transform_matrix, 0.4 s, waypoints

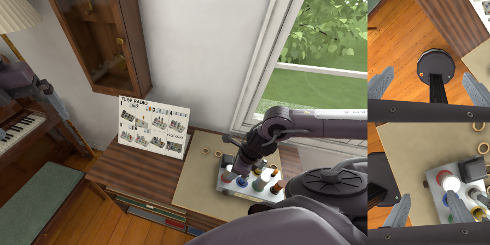R 286 -348 232, 14 9 -99, 54 -84 0, 57. L 494 136 550, 0 0 -100, 0 -100 0, 110. Base. Head -29 46. Camera 125 -41 797, 61 -33 -72, -48 -88 0
right matrix: 0.828 0.542 0.143 0.286 0.534 -0.840 0.095 -0.348 0.171 -0.002 -0.985 0.232; gripper: 0.057
left matrix: 1.000 0.000 -0.002 0.494 0.000 -1.000 0.002 0.136 -0.002 -0.002 -1.000 0.550; gripper: 0.110
base: 0.000 0.000 0.000
head: -0.500 0.799

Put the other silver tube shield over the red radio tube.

done
